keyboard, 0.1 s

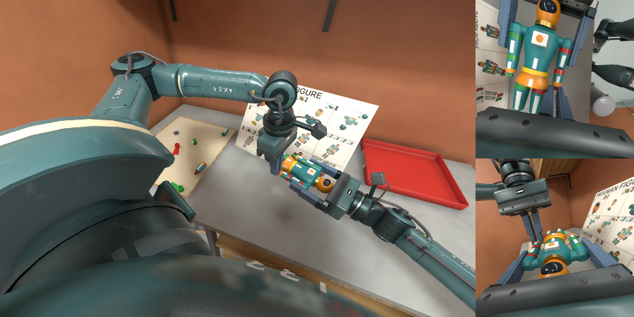R 179 370 324, -75 -6 66, 66 0 75, 102. L 103 359 334, 9 99 -6, -62 1 -78, 7. Base. Head 47 44. Camera 526, 0 69 72, 100 0 0

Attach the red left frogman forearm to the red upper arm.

R> x10 L> a1 s1 z15
